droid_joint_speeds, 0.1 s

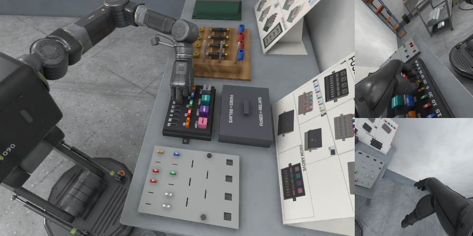R joints 144 51 -84 117 -80 98 -113, 396 -183 322, 0 0 -100, 100 0 0, 96, tips 15 -12 123, 21 106 124, 4 106 125, -13 107 122, -28 104 102. L joints 66 88 -55 102 126 -72 -66, 404 381 55, 3 -7 -100, -27 96 -7, 1, tips 15 -40 124, 24 -56 125, 7 -55 125, -10 -42 56, -22 -42 51. Torso joints 188. Base. Camera 663 -86 655, -30 51 -81, 90 43 -6

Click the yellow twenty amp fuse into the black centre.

[0.00, 0.00, 0.00, 0.00, 0.00, 0.00, 0.00, 0.00, 0.000, 0.000, 0.000, 0.000, 0.000, 0.000, 0.000, 0.000, 0.000, 0.000, 0.000, 0.000, 0.000, 0.000, 0.000, -0.02, -0.13, 0.00, -0.11, 0.03, -0.22, -0.29, 1.00, 0.010, -0.052, -0.019, -0.005, 0.034, -0.016, -0.013, 0.029, -0.012, 0.000, 0.000, 0.000, 0.000, 0.000, 0.000, 0.000, 0.000, 0.000, 0.00]
